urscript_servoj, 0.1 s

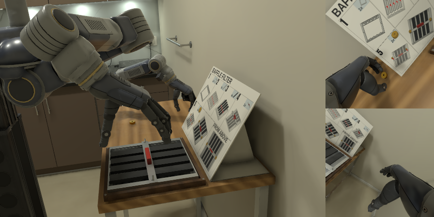R joints 7 113 76 104 -80 -110 -107, 330 -472 1137, 0 0 -100, 100 0 0, 96, tips 15 -12 123, 21 106 124, 4 106 125, -13 107 122, -28 104 102. L joints 44 58 -67 87 48 -72 10, 586 187 934, -1 0 -100, -94 34 1, 37, tips 15 -21 124, 23 -73 126, 6 -73 125, -10 -40 66, -21 -39 60. Torso joints 586. Base. Camera 317 -968 1370, 14 93 -34, 98 -17 -7
servoj([0.1218, 1.9696, 1.3320, 1.8212, -1.3996, -1.9279, -1.8680]) # right
rq_move(0) # right
set_thumb([0.015, -0.012, 0.123]) # right
set_index([0.021, 0.106, 0.124]) # right
set_middle([0.004, 0.106, 0.125]) # right
set_ring([-0.013, 0.107, 0.122]) # right
set_little([-0.028, 0.104, 0.102]) # right
servoj([0.7659, 1.0139, -1.1654, 1.5134, 0.8461, -1.2495, 0.1824]) # left
rq_move(156) # left
set_thumb([0.015, -0.021, 0.124]) # left
set_index([0.023, -0.073, 0.126]) # left
set_middle([0.006, -0.073, 0.125]) # left
set_ring([-0.010, -0.040, 0.066]) # left
set_little([-0.021, -0.039, 0.060]) # left
set_torso([0.586])
set_base([0.000, 0.000, 0.0000])

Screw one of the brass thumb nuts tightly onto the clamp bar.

servoj([0.1231, 1.9708, 1.3308, 1.8216, -1.4015, -1.9298, -1.8692]) # right
servoj([0.7111, 1.0395, -1.1450, 1.3954, 0.8668, -1.1914, 0.1252]) # left
rq_move(154) # left
set_thumb([0.015, -0.020, 0.125]) # left
set_little([-0.020, -0.039, 0.060]) # left
